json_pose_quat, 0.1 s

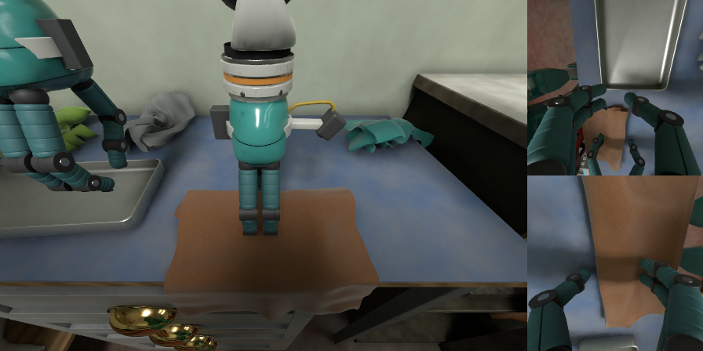R 362 4 843, -4 -1 -100, -100 0 4, 69, tips 0 -44 145, 12 43 147, -12 42 147. L 355 185 908, -8 -1 -100, 100 0 -8, 25, tips 0 22 146, 12 -20 146, -12 -20 146. Base. Head 0 43. Camera 191 0 1049, 73 0 -68, 0 -100 0
{"right": {"position": [0.362, 0.004, 0.843], "rotation": [0.014, 0.709, -0.705, -0.011], "gripper": 0.069, "thumb": [0.000, -0.044, 0.145], "index": [0.012, 0.043, 0.147], "middle": [-0.012, 0.042, 0.147]}, "left": {"position": [0.355, 0.185, 0.908], "rotation": [0.025, -0.705, -0.708, 0.029], "gripper": 0.025, "thumb": [0.000, 0.022, 0.146], "index": [0.012, -0.020, 0.146], "middle": [-0.012, -0.020, 0.146]}, "base": [0.000, 0.000, 0.000], "head": [0.003, 0.749]}

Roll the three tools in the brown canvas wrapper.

{"right": {"position": [0.362, 0.005, 0.838], "gripper": 0.070, "thumb": [0.000, -0.043, 0.145], "index": [0.012, 0.042, 0.147]}, "left": {"thumb": [0.000, 0.021, 0.146], "middle": [-0.012, -0.021, 0.147]}}
